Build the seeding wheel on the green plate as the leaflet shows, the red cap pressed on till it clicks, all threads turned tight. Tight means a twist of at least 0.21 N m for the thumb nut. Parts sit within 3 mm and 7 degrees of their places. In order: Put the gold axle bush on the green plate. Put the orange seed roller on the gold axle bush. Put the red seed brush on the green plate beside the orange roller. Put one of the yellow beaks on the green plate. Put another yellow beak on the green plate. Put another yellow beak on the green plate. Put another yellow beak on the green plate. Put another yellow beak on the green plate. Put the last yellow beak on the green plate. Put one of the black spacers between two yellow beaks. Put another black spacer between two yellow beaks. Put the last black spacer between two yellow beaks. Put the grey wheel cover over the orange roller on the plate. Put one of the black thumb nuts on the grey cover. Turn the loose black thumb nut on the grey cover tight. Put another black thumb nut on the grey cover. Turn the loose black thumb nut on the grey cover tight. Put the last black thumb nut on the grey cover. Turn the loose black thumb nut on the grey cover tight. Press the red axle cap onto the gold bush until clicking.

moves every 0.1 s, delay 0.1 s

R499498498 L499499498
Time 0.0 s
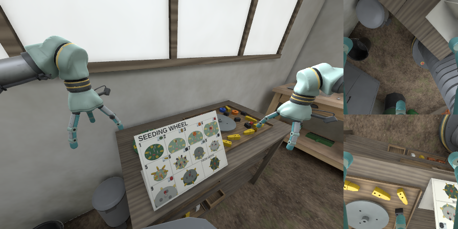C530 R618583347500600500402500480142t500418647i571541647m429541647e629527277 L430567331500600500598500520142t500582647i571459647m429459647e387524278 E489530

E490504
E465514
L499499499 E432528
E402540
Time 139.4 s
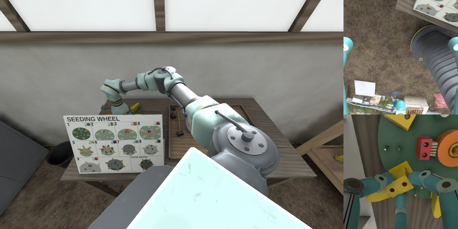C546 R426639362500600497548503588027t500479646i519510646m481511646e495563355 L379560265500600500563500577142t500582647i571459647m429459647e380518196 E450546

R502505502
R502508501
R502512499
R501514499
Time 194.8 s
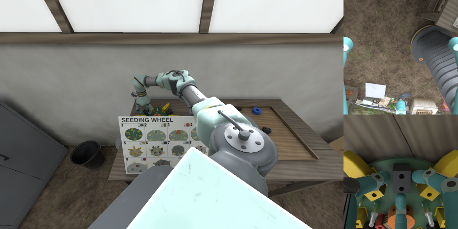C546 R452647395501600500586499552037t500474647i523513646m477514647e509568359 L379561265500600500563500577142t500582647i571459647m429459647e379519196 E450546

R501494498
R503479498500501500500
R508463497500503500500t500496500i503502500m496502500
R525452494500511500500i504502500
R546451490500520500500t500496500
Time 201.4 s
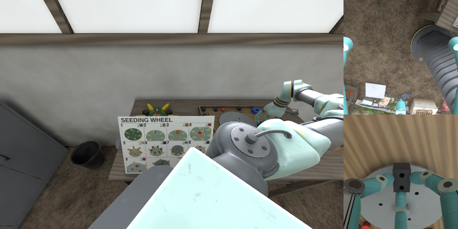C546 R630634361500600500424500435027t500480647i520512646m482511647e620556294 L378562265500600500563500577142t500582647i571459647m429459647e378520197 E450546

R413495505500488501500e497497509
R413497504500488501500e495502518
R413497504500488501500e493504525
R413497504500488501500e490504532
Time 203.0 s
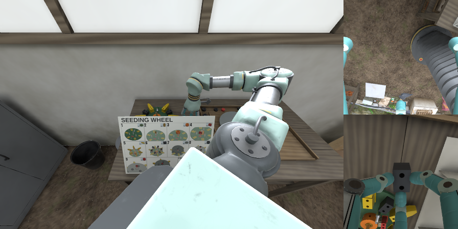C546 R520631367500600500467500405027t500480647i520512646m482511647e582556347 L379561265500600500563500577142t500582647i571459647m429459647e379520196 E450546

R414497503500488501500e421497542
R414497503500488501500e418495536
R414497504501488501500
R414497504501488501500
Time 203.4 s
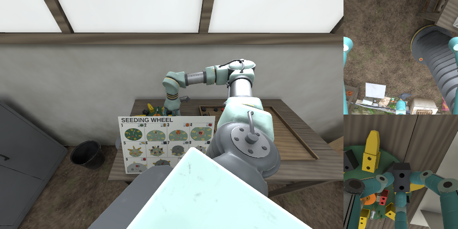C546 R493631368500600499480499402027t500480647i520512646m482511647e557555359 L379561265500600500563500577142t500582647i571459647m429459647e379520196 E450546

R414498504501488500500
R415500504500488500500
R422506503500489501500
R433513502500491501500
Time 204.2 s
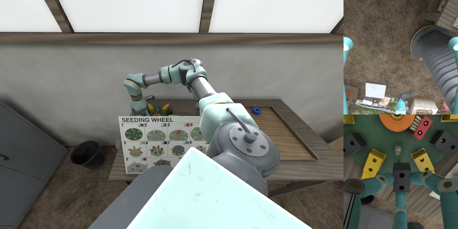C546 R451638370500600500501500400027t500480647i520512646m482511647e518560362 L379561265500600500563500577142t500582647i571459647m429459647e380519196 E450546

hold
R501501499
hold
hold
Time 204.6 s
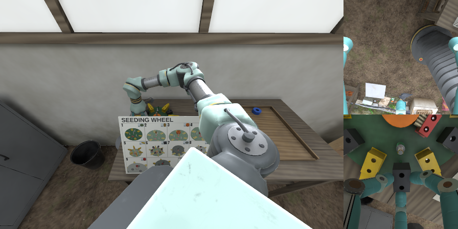C546 R450640370500600500501500400027t500480647i520512646m482511647e518561361 L379561265500600500563500577142t500582647i571459647m429459647e379519196 E450546

hold
R500499500
R500500501500500499500
R500503500
R500507500
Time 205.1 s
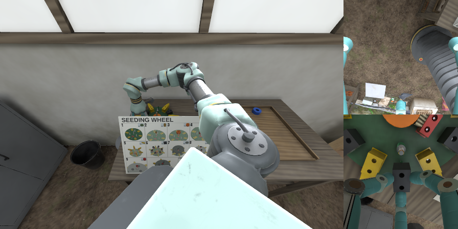C546 R450641371500600500501500400027t500480647i520512646m482511647e517561361 L379561265500600500563500577142t500582647i571459647m429459647e379519196 E450546

R501512499m505496498
R501514499
R501514499
R501511499
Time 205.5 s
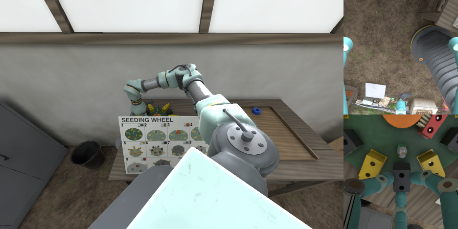C546 R450645371501600500501500400027t500480647i520512646m482510647e516564361 L379561265500600500563500577142t500582647i571459647m429459647e379519196 E450546

R500506499
hold
hold
Rt500505498i495496498m504497498
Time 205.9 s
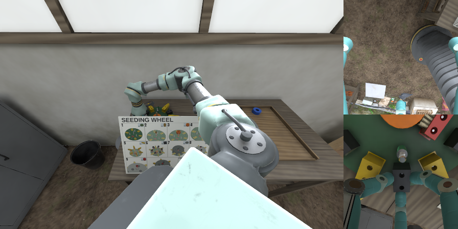C546 R450647371501600500501500400028t500479647i521512647m482511646e516565361 L379561265500600500563500577142t500582647i571459647m429459647e379519196 E450546

Rt500502499i498499499m501499499
Rt500499500i501500500m499500500
Rt500498500i502501500m498501500
Rt500496500i503501500m497502500
Rt500496500i503502500m496502500
Rm497502500
Rt500497500i500501500
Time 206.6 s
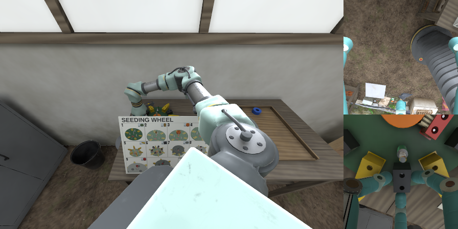C546 R450647371501600500501500400035t500475647i524514647m479512646e516565361 L379561265500600500563500577142t500582647i571459647m429459647e379519196 E450546

Ri499499500
Rt500499500
R501494499
R502481499
R506465500500499500500t500498500i502501500m497501500
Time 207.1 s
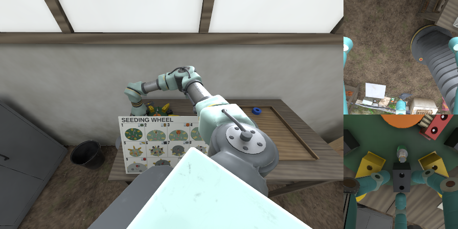C546 R450646371501600500501500400037t500473647i523513647m477513647e516564361 L379561265500600500563500577142t500582647i571459647m429459647e379519196 E450546

R523454502500497500500
R543452505500495500500m498501500
R563463508499493500500
R574476509499491500500
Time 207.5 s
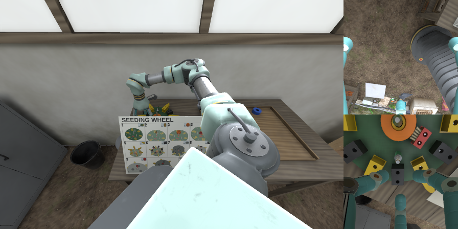C546 R461632373500600500505500400041t500471647i525514647m475514647e529556363 L379561265500600500563500577142t500582647i571459647m429459647e380519196 E450546

R581490510499490500500
R582498510500490500500
R583503511500490500500
R583504511500490500500
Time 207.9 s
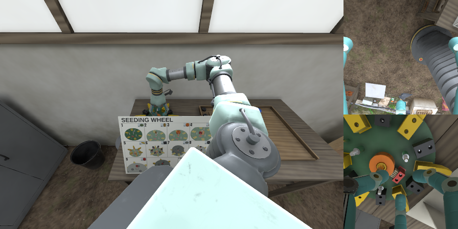C546 R482630376500600500515500401041t500471647i525514647m475514647e546554362 L379561265500600500563500577142t500582647i571459647m429459647e379519196 E450546

R583505510500490500500
R583505510500490500500
R583505510500490500500
R583506510500490499500
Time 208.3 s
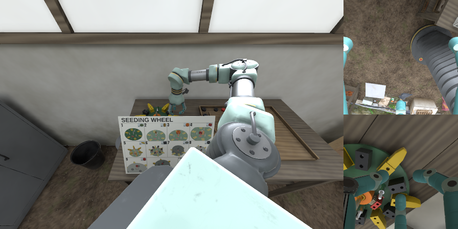C546 R512633381500600500527500404041t500471647i525514647m475514647e574556352 L379561265500600500563500577142t500582647i571459647m429459647e379519196 E450546

R583506510500490499500
R583505510500490499500
R582505510500490500500e540505466
R579505510500491500500e535506468
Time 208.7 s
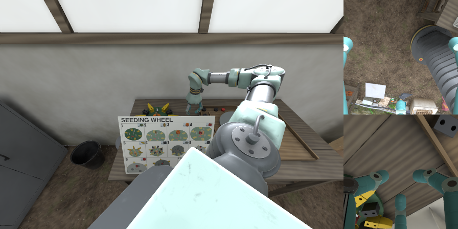C546 R538635385500600499537499407041t500471647i525514647m475514647e590557341 L379561265500600500563500577142t500582647i571459647m429459647e379519196 E450546

R568504508500492500500
R554503506500493500500
R535501503
R518500501
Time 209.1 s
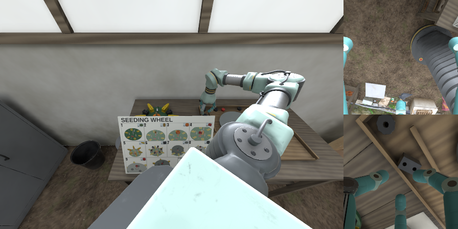C546 R557637388500600499545499411041t500471647i525514647m475514647e598558334 L379561265500600500563500577142t500582647i571459647m429459647e378520196 E450546

hold
hold
hold
hold
R500508498501499500500
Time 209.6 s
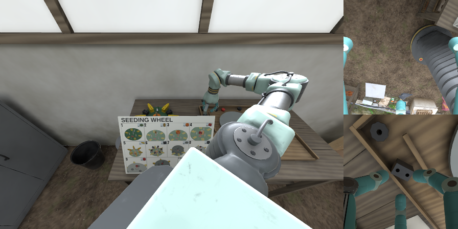C546 R559637388500600499545499411041t500471647i525514647m475514647e599558333 L379561265500600500563500577142t500582647i571459647m429459647e379520196 E450546

R500517498
R499524498501499500500
R499524499
R500517499
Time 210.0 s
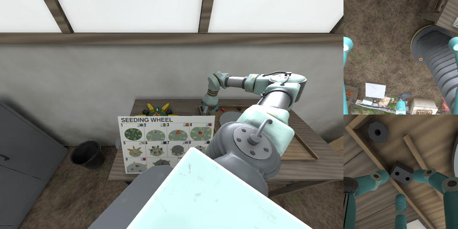C546 R558641388500600500546500411041t500471647i525514647m475514647e598558334 L379561265500600500563500577142t500582647i571459647m429459647e378519196 E450546

hold
hold
hold
R500499498
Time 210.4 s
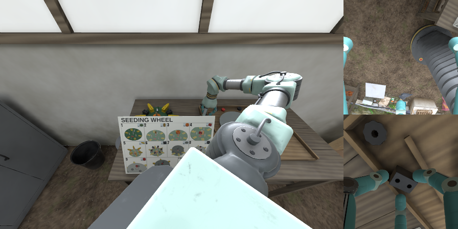C546 R558646388500600500546500411041t500471647i525514647m475514647e596559335 L379561265500600500563500577142t500582647i571459647m429459647e378519196 E450546

hold
Rt500503500i497499500m502499500
R501498498t500505499i495498499m504498499
R502498498t500502500i498499500m502499500
R504498498
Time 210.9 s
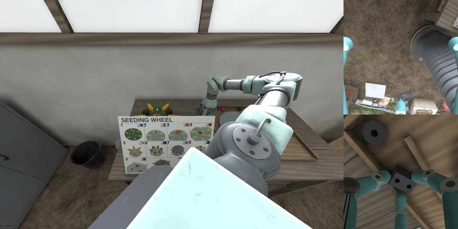C546 R559646388500600500546500411035t500475647i522513646m478513646e597559335 L379561265500600500563500577142t500582647i571459647m429459647e379519196 E450546

R504499498
R503502499
R502504499
R501504499
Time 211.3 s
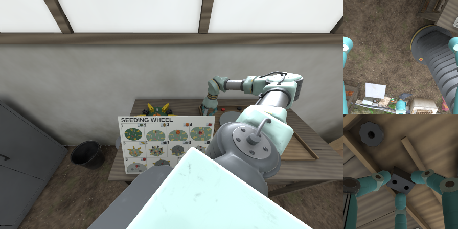C546 R560647388500600500546500411036t500474647i522513647m477513647e597559335 L379561265500600500563500577142t500582647i571459647m429459647e378519196 E450546

hold
hold
Rt500505500i497498500m504498500
Rt500506500i496497500
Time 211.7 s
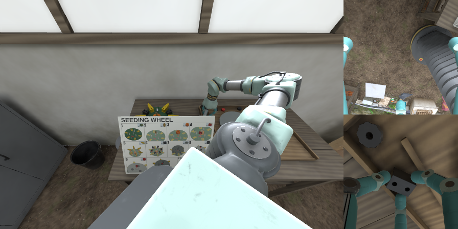C546 R560648388500600500546500411035t500475647i522513647m478513647e597559335 L379561265500600500563500577142t500582647i571459647m429459647e378519196 E450546

Rt500506500m504498500
Rt500506500i496497500m505497500
Rt500503499i497499499m503498499
Rt500505497i493497496m507496496
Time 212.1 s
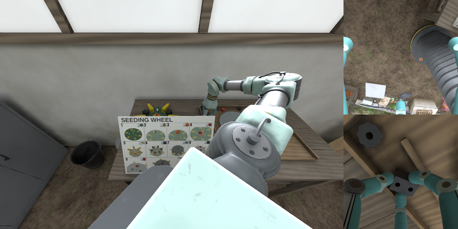C546 R560648388500600500546500411027t500480647i520511647m480511647e597559335 L379561265500600500563500577142t500582647i571459647m429459647e378519196 E450546

Ri492497496m508495496
Ri493497497m508496496
hold
Ri494498498
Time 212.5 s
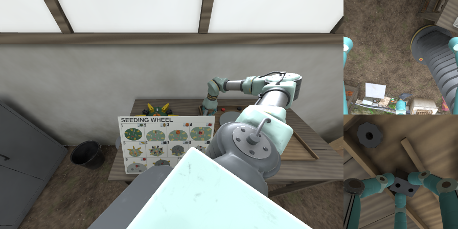C546 R560648388500600500546500411026t500481646i519510646m481511646e597559335 L379561265500600500563500577142t500582647i571459647m429459647e378519196 E450546

hold
hold
R496484500
R489471501500501499500
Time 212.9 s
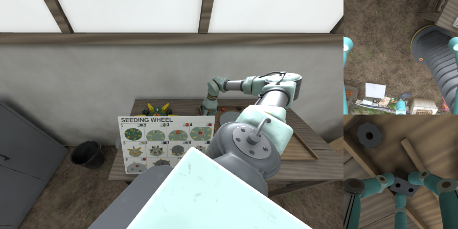C546 R559647388500600500546500411026t500481646i519510646m481511646e597559335 L379561265500600500563500577142t500582647i571459647m429459647e378520196 E450546

R470466506500505499500
R450470512500509499500
R433479517500512500500
R426487519500513500500
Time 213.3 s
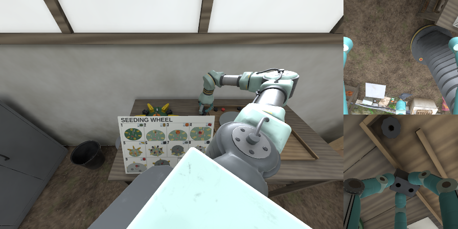C546 R547638392501600500539500408025t500481646i519510646m481511646e591557341 L379561265500600500563500577142t500582647i571459647m429459647e378520197 E450546

R423493519499514500500
R423496519500514500500e437495541
R422497519500514500500i493498497m508497497e431495539
R422497519500514500500e428495533
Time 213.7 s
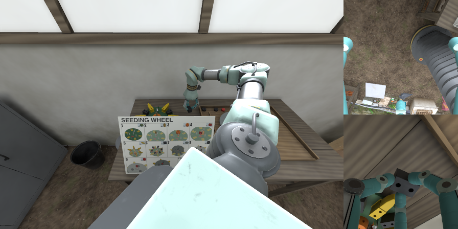C546 R523637398501600499525499403025t500481646i519510646m481511646e573556353 L379562265500600500563500577142t500582647i571459647m429459647e379520196 E450546

R422497519500514500500e424498529
R422497519500514500500
R422498519500514500500
R423499519500513500500
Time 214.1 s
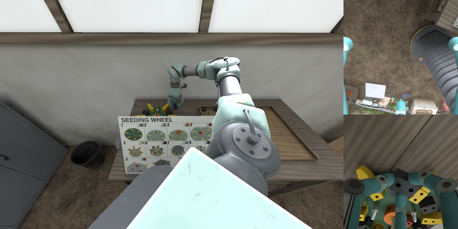C546 R498636404501600498510498400025t500481646i519510646m481511646e549555361 L379561265500600500563500577142t500582647i571459647m429459647e379519196 E450546

R427500517500513500500
R435502515501512501500
R451507510501509501500
R469511506
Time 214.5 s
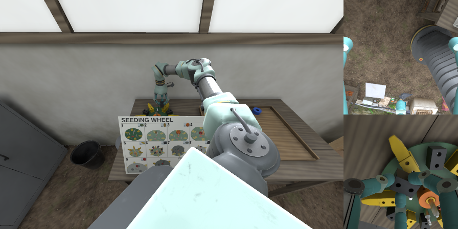C546 R477637410501600498496498400025t500481646i519510646m481511646e525559362 L379561265500600500563500577142t500582647i571459647m429459647e379519196 E450546

R484510502
hold
Rt500502500i492499498
hold
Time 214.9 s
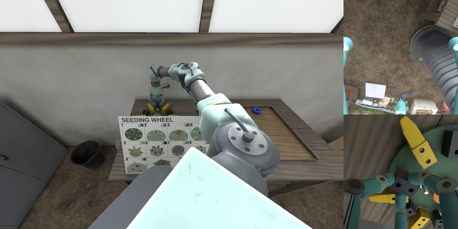C546 R472640411500600498494498400025t500481646i519510646m481511646e519561362 L379561265500600500563500577142t500582647i571459647m429459647e379519196 E450546

hold
Rt500503499i492498497m508498497
R501498498500501500500
hold
R501498498501500500500
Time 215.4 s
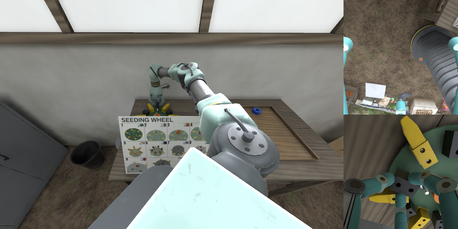C546 R472641411500600498494498400026t500481646i518511646m481511646e519562362 L379561265500600500563500577142t500582647i571459647m429459647e379519196 E450546

R501499498502498499500
R501502498502497499500
R501505498
R501510498t500502499
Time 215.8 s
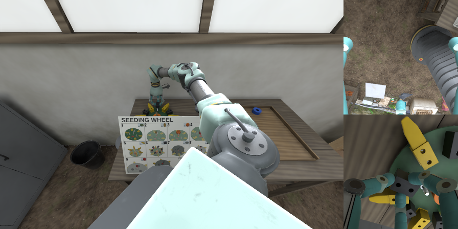C546 R472641411501600500496500400026t500481646i518511646m481511646e519562362 L379561265500600500563500577142t500582647i571459647m429459647e379519196 E450546

R500513498
R500514498
R500512497
R501508498
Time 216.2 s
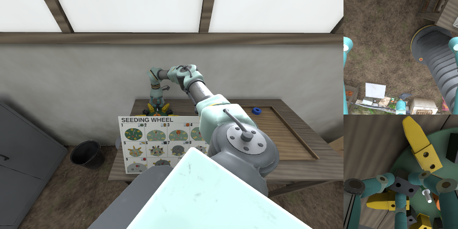C546 R472646411501600500496500400026t500481646i518511646m481511646e518565361 L379561265500600500563500577142t500582647i571459647m429459647e379519196 E450546

hold
hold
Ri492499497
Rt500501499i493499497m507499497
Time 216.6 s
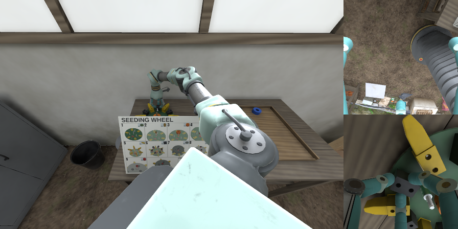C546 R472647411501600500496500400026t500481646i518511646m481511646e517566361 L379561265500600500563500577142t500582647i571459647m429459647e379519196 E450546

hold
Rt500501500
Ri497499499m504499499
Rt500500501i500500501m500500501
Rt500498500i501501500m499501500
Rt500497500i502501500m498501500
R500498498t500496500i503502500m497502500
Rt500497500
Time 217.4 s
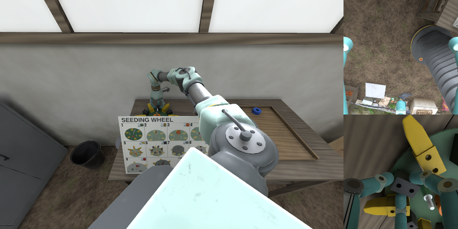C546 R473648411501600500496500400031t500478646i521512646m478513646e517566361 L379561265500600500563500577142t500582647i571459647m429459647e379519196 E450546

Rt500497500
Rt500497500m500499500
R501497497m500499500
hold
R504489497
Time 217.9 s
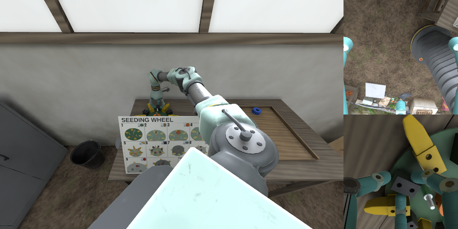C546 R472647411501600500496500400036t500474647i523513647m477513646e518566361 L379561265500600500563500577142t500582647i571459647m429459647e379519196 E450546

R509476496m500501500
R524468491t500494500i505503500m495503500
R545469484500499500500
R565477478
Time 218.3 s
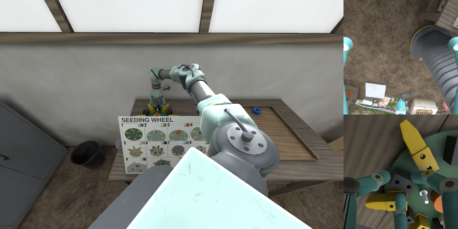C546 R476641410501600500496500400041t500471647i525514647m475514647e528560362 L379561265500600500563500577142t500582647i571459647m429459647e379519196 E450546

R576485474
R581491472
R581495472
R581496472
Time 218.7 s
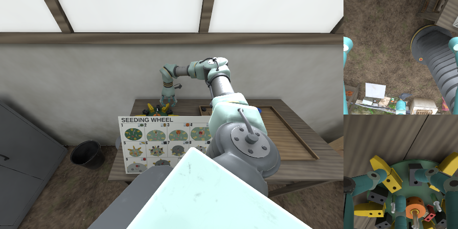C546 R496637404501600501497501400047t500468647i527516647m472516647e549556361 L379561265500600500563500577142t500582647i571459647m429459647e379519196 E450546

R581497472500499500500
R581497472
R581497472
R581497472
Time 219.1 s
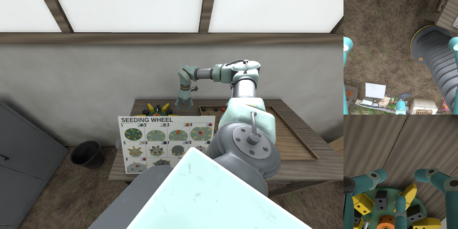C546 R525636395501600501498501400048t500468647i528516647m472516647e580556349 L379561265500600500563500577142t500582647i571459647m429459647e379519196 E450546

R582497473500499500500e558506453
R582497473e554506451
R581497473e549507449
R581498472e544505448
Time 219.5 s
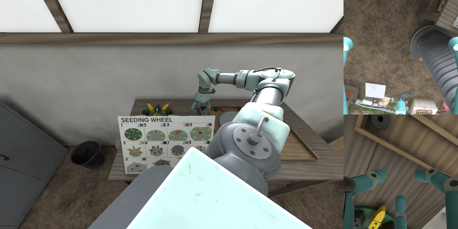C546 R551636387500600501499501400048t500468647i528516647m472516647e598558333 L379561265500600500563500577142t500582647i571459647m429459647e378519196 E450546

R581497472e539502448
R582497472e534500449
R582497473500499500500e529499451
R581497473e525498452
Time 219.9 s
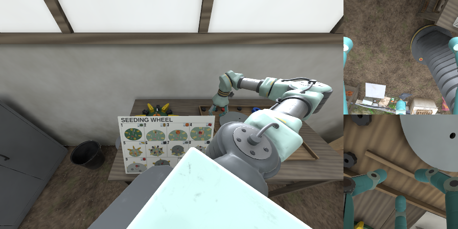C546 R577635379500600501499501400048t500468647i528516647m472516647e611559316 L379561265500600500563500577142t500582647i571459647m429459647e378520197 E450546

R580497474
R573497475
R562498479
R544498484
